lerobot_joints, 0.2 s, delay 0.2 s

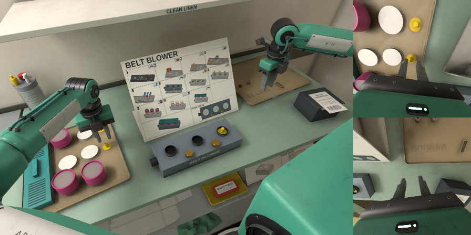R joints 81 67 -73 119 -89 99 49, 486 -337 121, -1 0 -100, 5 -100 0, 34. L joints 95 46 -102 90 94 -82 35, 647 289 56, 0 -1 -100, -14 -99 0, 24. Torso joints 554. Base. Camera 96 294 610, 62 -35 -70, -52 -85 -4
{"right_j1.pos": 80.8, "right_j2.pos": 67.2, "right_j3.pos": -73.0, "right_j4.pos": 119.2, "right_j5.pos": -88.7, "right_j6.pos": 99.2, "right_j7.pos": 48.7, "right_grip.pos": 31, "left_j1.pos": 95.2, "left_j2.pos": 46.2, "left_j3.pos": -101.6, "left_j4.pos": 89.7, "left_j5.pos": 93.7, "left_j6.pos": -81.7, "left_j7.pos": 34.9, "left_grip.pos": 22, "t1.pos": 553.9, "forward.pos": 0.0, "left.pos": 0.0, "turn_left.pos": 0.0}

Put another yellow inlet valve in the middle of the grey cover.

{"right_j1.pos": 80.8, "right_j2.pos": 67.2, "right_j3.pos": -73.0, "right_j4.pos": 119.2, "right_j5.pos": -88.7, "right_j6.pos": 99.2, "right_j7.pos": 48.7, "right_grip.pos": 31, "left_j1.pos": 93.9, "left_j2.pos": 46.8, "left_j3.pos": -101.9, "left_j4.pos": 90.4, "left_j5.pos": 92.7, "left_j6.pos": -80.5, "left_j7.pos": 35.2, "left_grip.pos": 22, "t1.pos": 553.9, "forward.pos": 0.1, "left.pos": 0.0, "turn_left.pos": 0.0}
